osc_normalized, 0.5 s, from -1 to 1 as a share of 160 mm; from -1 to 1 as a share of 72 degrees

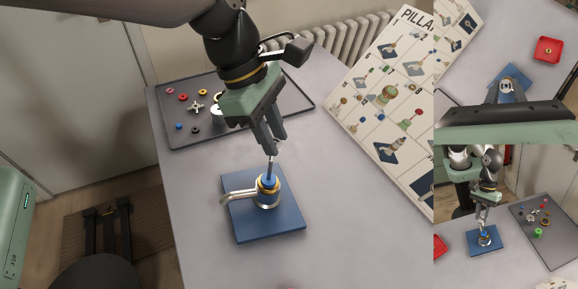R 675 -59 214, 28 -34 -90, -76 -65 1, 28. Base. Camera 527 -292 530, 13 63 -76, 95 -31 -9

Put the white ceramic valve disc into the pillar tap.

[-0.005, -0.003, -0.162, 0.000, 0.000, 0.000, 1.00, 0.000, 0.000, 0.000]
